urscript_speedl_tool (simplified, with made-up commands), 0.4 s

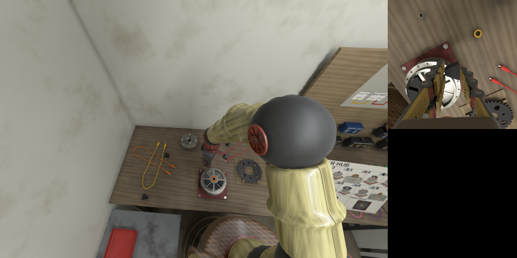R 82 824 344, 0 100 0, 49 0 87, 27. Base. Camera 972, 0 82 57, 100 0 0

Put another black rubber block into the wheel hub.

speedl(in_tool([-0.136, -0.034, 0.018, 0.00, 0.00, -0.10]), a=5)
rq_move(255)
set_base([0.000, 0.000, 0.000])
